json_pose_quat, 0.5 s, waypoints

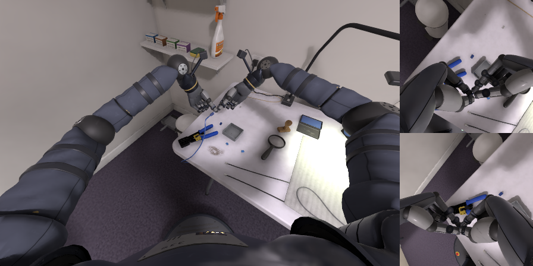R 551 -135 941, -56 72 -40, 68 11 -73, 0, tips 15 43 124, 17 54 126, 7 44 64, -10 42 57, -22 41 52. L 546 -111 936, -49 -67 -55, -67 -11 73, 0, tips 15 -39 125, 17 -52 126, 6 -44 68, -10 -42 60, -21 -40 54. Base. Head -6 52. Camera 125 -8 1319, 62 -6 -78, -10 -100 0
{"right": {"position": [0.551, -0.135, 0.941], "rotation": [0.546, -0.666, -0.509, 0.002], "gripper": 0.000, "thumb": [0.015, 0.043, 0.124], "index": [0.017, 0.054, 0.126], "middle": [0.007, 0.044, 0.064], "ring": [-0.010, 0.042, 0.057], "little": [-0.022, 0.041, 0.052]}, "left": {"position": [0.546, -0.111, 0.936], "rotation": [0.472, 0.745, -0.470, -0.030], "gripper": 0.000, "thumb": [0.015, -0.039, 0.125], "index": [0.017, -0.052, 0.126], "middle": [0.006, -0.044, 0.068], "ring": [-0.010, -0.042, 0.060], "little": [-0.021, -0.040, 0.054]}, "base": [0.000, 0.000, 0.000], "head": [-0.099, 0.901]}

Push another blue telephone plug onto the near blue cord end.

{"right": {"position": [0.552, -0.143, 0.937], "thumb": [0.017, 0.055, 0.119], "index": [0.019, 0.041, 0.121], "middle": [0.007, 0.045, 0.063], "ring": [-0.010, 0.042, 0.056], "little": [-0.022, 0.041, 0.051]}, "left": {"thumb": [0.016, -0.046, 0.123], "index": [0.018, -0.047, 0.124], "middle": [0.006, -0.044, 0.067], "little": [-0.021, -0.041, 0.054]}}
